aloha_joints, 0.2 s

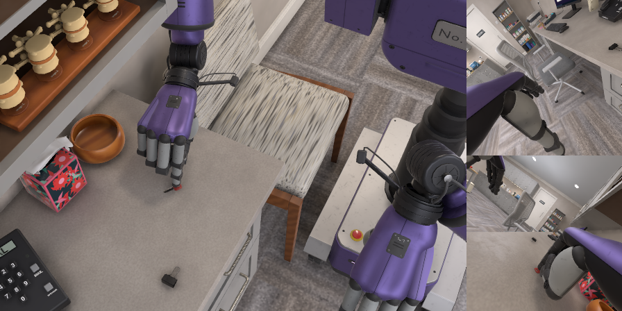R joints -7 128 -34 128 113 39 -7, 661 -592 29, 48 14 -87, 83 24 50, 0, tips 37 78 140, 30 84 218, 11 76 130, -18 70 116, -39 68 104. L joints 73 3 -54 102 26 -114 62, 762 -48 106, 0 0 -100, -100 0 0, 168, tips 26 19 216, 37 -182 218, 7 -183 219, -22 -184 213, -49 -181 180. Torso joints 296. Camera 1286 -82 1214, -52 -28 -81, -47 88 0
[1.275, 0.056, -0.943, 1.786, 0.452, -1.994, 1.077, 1.00, 0.026, 0.019, 0.216, 0.037, -0.182, 0.218, 0.007, -0.183, 0.219, -0.022, -0.184, 0.213, -0.049, -0.181, 0.180, -0.129, 2.233, -0.593, 2.227, 1.964, 0.686, -0.126, 0.00, 0.037, 0.078, 0.140, 0.030, 0.084, 0.218, 0.011, 0.076, 0.130, -0.018, 0.070, 0.116, -0.039, 0.068, 0.104, 0.296]

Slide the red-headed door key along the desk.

[1.275, 0.055, -0.943, 1.784, 0.453, -1.995, 1.076, 1.00, 0.026, 0.019, 0.216, 0.037, -0.182, 0.218, 0.007, -0.183, 0.219, -0.022, -0.184, 0.213, -0.049, -0.181, 0.180, -0.147, 2.215, -0.587, 2.221, 1.969, 0.696, -0.147, 0.00, 0.037, 0.078, 0.140, 0.030, 0.084, 0.218, 0.011, 0.076, 0.130, -0.018, 0.070, 0.116, -0.039, 0.068, 0.105, 0.296]
